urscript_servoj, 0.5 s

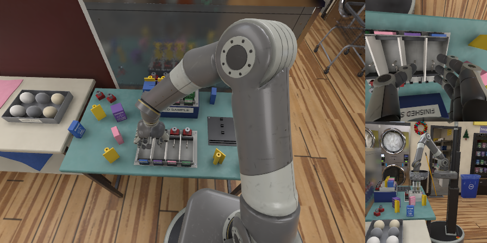R joints -25 37 33 115 -38 35 -35, 347 420 955, -2 12 -99, -21 97 12, 45, tips 0 -35 176, 30 34 178, 0 33 178, -30 34 178. Torso joints 847. Base. Head 15 56. Camera 8 176 1704, 54 15 -83, 27 -96 0
servoj([-0.4384, 0.6431, 0.5796, 2.0154, -0.6565, 0.6148, -0.6029])
rq_move(179)
set_thumb([0.000, -0.035, 0.176])
set_index([0.030, 0.034, 0.178])
set_middle([0.000, 0.033, 0.178])
set_ring([-0.030, 0.034, 0.178])
set_torso([0.847])
set_base([0.000, 0.000, 0.0000])
set_head([0.2697, 0.9779])

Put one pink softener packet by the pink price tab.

servoj([-0.2510, 0.5805, 0.6116, 2.0654, -0.6350, 0.6820, -0.7869])
rq_move(165)
set_thumb([0.000, -0.039, 0.176])
set_index([0.030, 0.038, 0.178])
set_middle([0.000, 0.037, 0.178])
set_ring([-0.030, 0.038, 0.178])
set_base([0.000, 0.000, -0.0002])
